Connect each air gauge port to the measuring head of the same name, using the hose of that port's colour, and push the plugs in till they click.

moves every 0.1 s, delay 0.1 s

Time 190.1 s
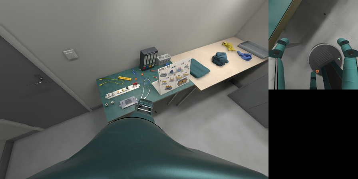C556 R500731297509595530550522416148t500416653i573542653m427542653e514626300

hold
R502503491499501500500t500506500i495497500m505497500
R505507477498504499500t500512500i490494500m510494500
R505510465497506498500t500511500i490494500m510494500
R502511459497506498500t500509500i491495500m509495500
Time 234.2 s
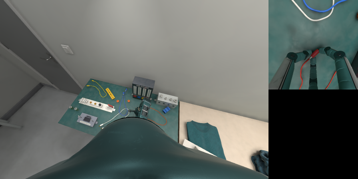C556 R509727323493598516559491580021t500486653i524514653m487507653e505645270

R500502500t500511495i483490493m515492492
R500491500501500500500t500518490i475485487m523487484
R501480500503500500500t500524485i471483481m529484477
R500476501510500501500t500518489i476486485m522487483
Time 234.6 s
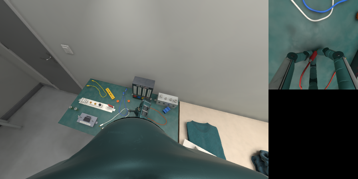C556 R509725323493598517559491580006t500491650i516509650m494503649e505645268

R498478502516501503500t500514492i480489488m514492489
R497482504518503504500t500516490i478487486m517490487
R497486508517506504500t500513493i482489490m513492491
R495492511516507504500
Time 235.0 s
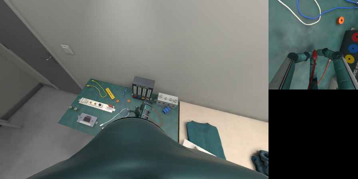C556 R509716325490593536561477576004t500492650i516509650m497502647e502648257

R495495512517508505500t500514492m514492490
R494497513517509505500
R494497513516510505500
R494498513515511505500t500515491i480489488m515491489
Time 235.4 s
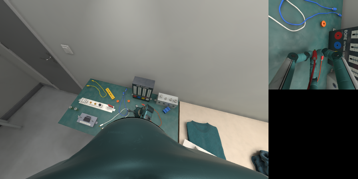C556 R506713330490581558571465561004t500491650i516509650m497502648e499649248

R494499514515511506500t500514492i482489489m514492490
R493500515514512505500t500515491i480489488m515491489
R492500516513513504500t500518489i477487485m518489486
R491500517512514504500t500521487i474485483m521488483
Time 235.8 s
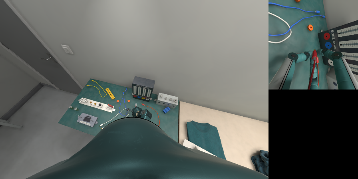C556 R504712337496565576582459539004t500491650i516509650m497502648e496649242

R491500519511515503500t500522486i473484481m522487481
R490500522509516501500
R489499524507516500500
R489499525504513499500
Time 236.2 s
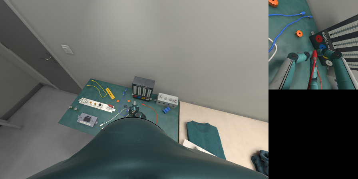C556 R501712346512553584590458513003t500492650i516509650m497502648e496649240

R490499523501510499500
R493499514t500519488i476486484m520489484
Rt500515492i481489489m514492490
hold
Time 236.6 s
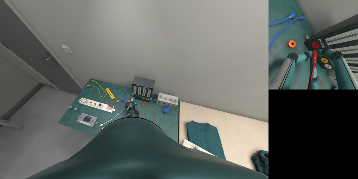C556 R497711355526550583590457498003t500492650i516509650m497502648e497649246

hold
Rm515491489
hold
R500502501t500516491
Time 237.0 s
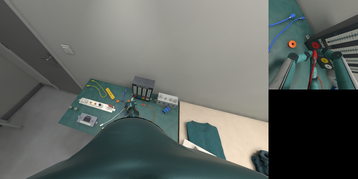C556 R497711355525550583590457498004t500491651i516509650m497502648e497649246

R500508500e500508500
R500513500e500515499
R500514500e500517499
R500509500e500510500
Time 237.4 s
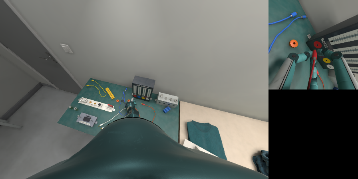C556 R497712355525550583590457499004t500491651i516509651m497502648e497650246

hold
hold
hold
hold
R501500501501500499500
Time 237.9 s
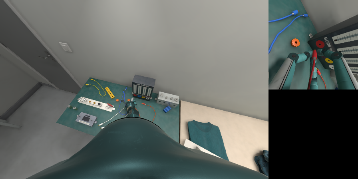C556 R497711355525550583590457499004t500491651i516509651m497502648e497649246

R502501504505499495500
R503502508510498491500
R503503508512497489500
R503503507512497489500
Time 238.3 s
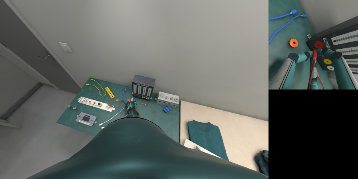C556 R498711357527542586587451496004t500491651i516509651m497502648e497649247

R503503506512498489500
R503503507511498490500
R503502507509498491500
R504502508507498493500
